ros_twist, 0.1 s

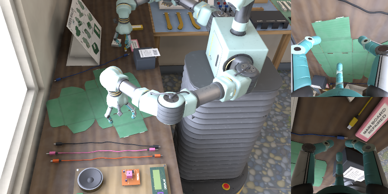R 518 -401 885, 0 0 -100, -99 -10 0, 33, tips 0 -24 146, 21 13 146, -21 12 146. L 541 175 899, -13 -11 -99, 78 60 -17, 99, tips 0 58 147, 50 -29 147, -50 -29 147. Base. Camera 524 1109 1892, -7 -72 -69, -100 6 3

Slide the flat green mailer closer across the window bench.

right_twist: {linear: {x: 0.061, y: 0.229, z: 0.077}, angular: {x: 0.00, y: 0.12, z: -0.15}}
right_gripper: {position: 0.063}
right_thumb: {thumb_x: 0.000, thumb_y: -0.085, thumb_z: 0.000}
right_index: {index_x: 0.074, index_y: 0.042, index_z: 0.000}
right_middle: {middle_x: -0.073, middle_y: 0.043, middle_z: 0.000}
left_twist: {linear: {x: 0.000, y: 0.000, z: 0.000}, angular: {x: 0.00, y: 0.00, z: 0.00}}
left_gripper: {position: 0.099}
left_thumb: {thumb_x: 0.000, thumb_y: 0.000, thumb_z: 0.000}
left_index: {index_x: 0.000, index_y: 0.000, index_z: 0.000}
left_middle: {middle_x: 0.000, middle_y: 0.000, middle_z: 0.000}
cmd_vel: {linear: {x: 0.000, y: 0.000}, angular: {z: 0.00}}
